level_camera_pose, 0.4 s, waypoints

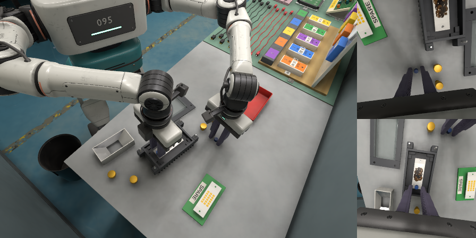R -22 548 251, 0 100 0, 65 0 -76, 25. L 172 599 319, 0 100 0, -65 0 76, 25. Base. Camera 613, 6 84 55, 100 -7 0
R494637313500600500565500424025 L543650330500600500435500576025 B500500500

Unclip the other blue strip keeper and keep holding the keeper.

R495639313
